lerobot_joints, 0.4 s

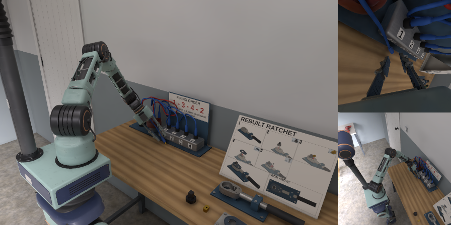R joints -39 56 -15 93 -42 42 18, 582 91 59, 30 -56 -77, 63 -49 60, 35. Torso joints 451. Base. Camera -338 -742 737, 70 59 -40, 65 -76 1
{"j1.pos": -39.1, "j2.pos": 56.2, "j3.pos": -15.4, "j4.pos": 93.0, "j5.pos": -42.4, "j6.pos": 41.6, "j7.pos": 17.8, "grip.pos": 25, "t1.pos": 450.8, "forward.pos": 0.0, "left.pos": 0.0, "turn_left.pos": 0.0}

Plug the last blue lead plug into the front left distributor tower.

{"j1.pos": -38.0, "j2.pos": 60.0, "j3.pos": -15.1, "j4.pos": 89.4, "j5.pos": -42.4, "j6.pos": 40.4, "j7.pos": 18.0, "grip.pos": 25, "t1.pos": 450.9, "forward.pos": 0.1, "left.pos": 0.0, "turn_left.pos": 0.0}
